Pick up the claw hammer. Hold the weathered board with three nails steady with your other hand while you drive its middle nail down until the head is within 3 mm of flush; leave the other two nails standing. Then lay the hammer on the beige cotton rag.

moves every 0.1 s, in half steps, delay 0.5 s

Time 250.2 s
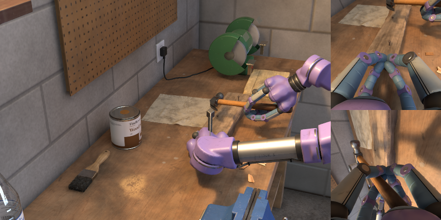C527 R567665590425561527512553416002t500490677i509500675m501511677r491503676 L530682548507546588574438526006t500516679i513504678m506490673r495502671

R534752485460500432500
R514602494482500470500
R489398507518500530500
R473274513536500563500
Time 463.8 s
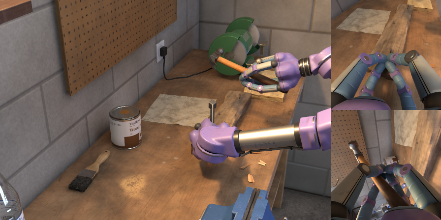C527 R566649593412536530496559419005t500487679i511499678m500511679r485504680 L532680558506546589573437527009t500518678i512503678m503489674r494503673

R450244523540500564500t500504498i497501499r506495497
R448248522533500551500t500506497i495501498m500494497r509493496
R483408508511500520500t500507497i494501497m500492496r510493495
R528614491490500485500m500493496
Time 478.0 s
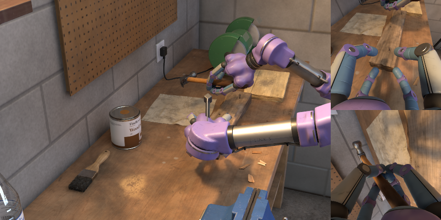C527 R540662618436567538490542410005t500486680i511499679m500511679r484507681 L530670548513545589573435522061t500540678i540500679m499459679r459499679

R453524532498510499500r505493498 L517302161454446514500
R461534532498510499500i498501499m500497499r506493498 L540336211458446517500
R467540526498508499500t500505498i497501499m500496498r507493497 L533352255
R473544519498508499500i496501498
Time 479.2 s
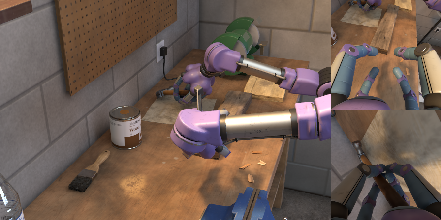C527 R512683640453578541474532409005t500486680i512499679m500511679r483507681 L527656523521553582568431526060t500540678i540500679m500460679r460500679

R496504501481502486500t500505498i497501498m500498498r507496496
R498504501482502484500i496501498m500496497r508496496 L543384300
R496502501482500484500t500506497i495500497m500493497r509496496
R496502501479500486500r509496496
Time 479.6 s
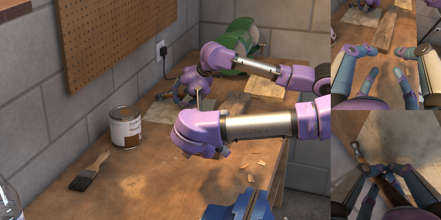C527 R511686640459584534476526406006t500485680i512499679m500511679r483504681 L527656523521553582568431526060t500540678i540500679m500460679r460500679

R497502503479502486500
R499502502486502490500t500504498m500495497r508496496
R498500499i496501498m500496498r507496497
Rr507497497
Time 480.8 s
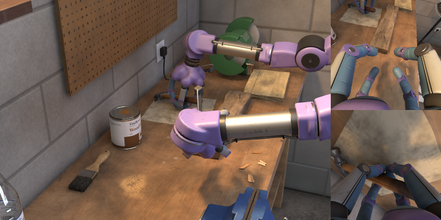C527 R511688640478597509478504403004t500487679i511499679m500510679r485503680 L527656523521553582568431526060t500540678i540500679m500460679r460500679

R500500500t500503498r505498497
R500506500497500495500t500501500i499500500m500499500r502499499
R498508499t500499500i501500500m500501500r499500500
R498504499497498497500t500497500i503500500m500503500r497500500
R500502500499498498500t500495500i505500500m500504500r495500500
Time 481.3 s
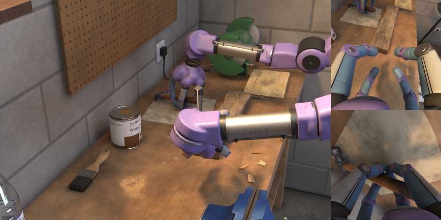C527 R511688640477597510478504403005t500486680i512499679m500511679r484503681 L527656523521553582568431526060t500540678i540500679m500460679r460500679

Rt500486500i513500500m501515499r488499499
Rt500477498i524500500m501526499r477497498
Rt500472496i525501500m501526499r472496496
Rt500477495m500518500r477496497
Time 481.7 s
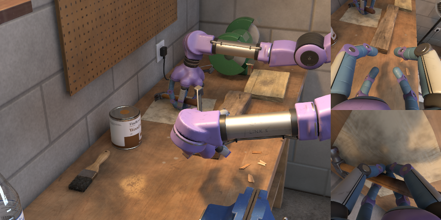C527 R510690639479598508478503403008t500485680i512499679m499512680r483503681 L527656523521553582568431526060t500540678i540500679m500460679r460500679

Rt500493499i510501500m500509500r493499500
R500500500t500504502i503500500m500503501r503500502
Rt500508502m500500501
Rt500505501m500499500
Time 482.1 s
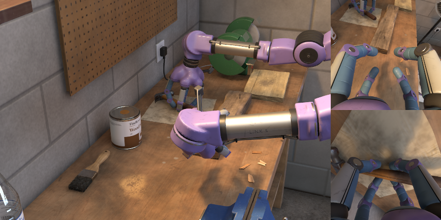C527 R511690640480598508479503402045t500466679i529499679m500530679r467502679 L527656523521553582568431526060t500540678i540500679m500460679r460500679

R500498500
hold
hold
hold
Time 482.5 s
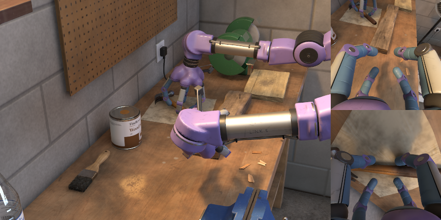C527 R510689640480598508479503402069t500455678i542500679m500543679r455500679 L527656523521553582568431526060t500540678i540500679m500460679r460500679

R500500500
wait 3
R500486500
R500468500
R504452501
R508444500
R515438498501500502500
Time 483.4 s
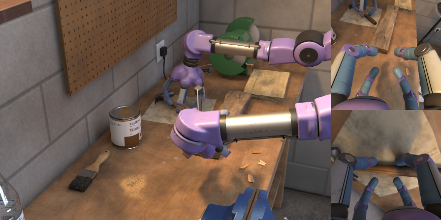C527 R510689640480598508479503402064t500458679i542500679m500542679r458500679 L527656523521553582568431526060t500540678i540500679m500460679r460500679

R525436495502500507500
R531434495503500509500
R535436496503500509500
R539440495502500509500
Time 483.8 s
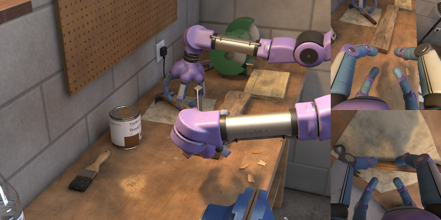C527 R510685640480598508479503402064t500458679i542500679m500542679r458500679 L527656523521553582568431526060t500540678i540500679m500460679r460500679

R545442495503500509500
R550442494503500511500
R554444493503500511500
R556444496503498511500
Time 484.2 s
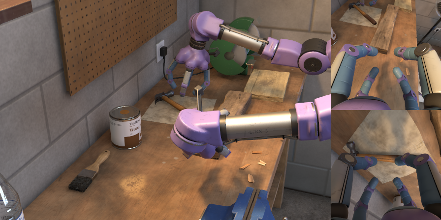C527 R515669639475596510478505403064t500458679i542500679m500542679r458500679 L527656523521553582568431526060t500540678i540500679m500460679r460500679

R554444495503498511500
R554444493503500511500
R552448494503500509500
R532468497500500506500
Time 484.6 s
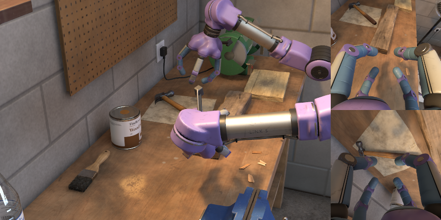C527 R524656638467593513477506403064t500458679i542500679m500542679r458500679 L527656523521552582568431526060t500540678i540500679m500460679r460500679

hold
hold
hold
hold
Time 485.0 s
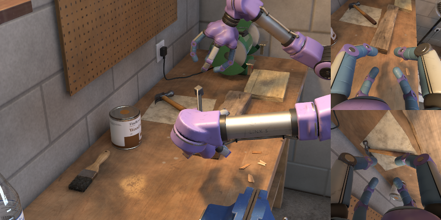C527 R534645637459590516477507403064t500458679i542500679m500542679r458500679 L527656523521552582568431526060t500540678i540500679m500460679r460500679

R500500500
hold
hold
hold
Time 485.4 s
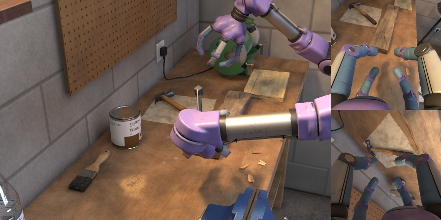C527 R540639636455588517477507403064t500458679i542500679m500542679r458500679 L527656523521553582568431526060t500540678i540500679m500460679r460500679

hold
hold
hold
hold
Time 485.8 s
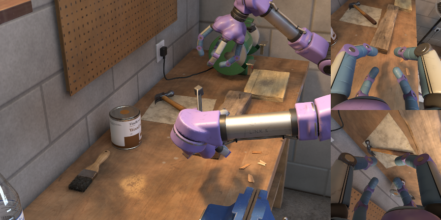C527 R540639636456588517477507403064t500458679i542500679m500542679r458500679 L527656523521553582568431526060t500540678i540500679m500460679r460500679

hold
hold
hold
hold
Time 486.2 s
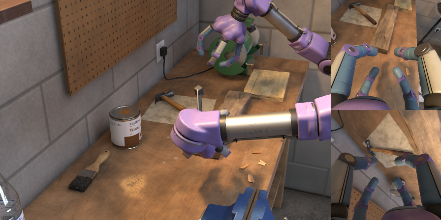C527 R540639636456588517477507403064t500458679i542500679m500542679r458500679 L527656523521553582568431526060t500540678i540500679m500460679r460500679

done
